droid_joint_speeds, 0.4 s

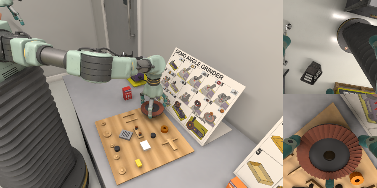R joints 74 103 -95 83 -107 82 -111, 225 -704 54, 0 0 -100, -40 -92 0, 107, tips 0 -63 147, 53 30 147, -52 30 147. L joints 115 48 -83 115 -112 133 -68, 392 226 338, 0 0 -100, 0 -100 0, 142, tips 0 82 147, 71 -41 147, -71 -41 147. Torso joints 399. Base. Camera -439 -868 663, 75 25 -61, 31 -95 0

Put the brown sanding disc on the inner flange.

[-0.04, -0.01, 0.23, 0.10, -0.16, 0.25, -0.04, 0.35, 0.000, 0.000, 0.000, 0.000, 0.000, 0.000, 0.000, 0.000, 0.000, 0.00, 0.00, 0.00, 0.00, 0.00, 0.00, 0.00, 0.00, 0.000, 0.000, 0.000, 0.000, 0.000, 0.000, 0.000, 0.000, 0.000, 0.000, 0.000, 0.000, 0.000]
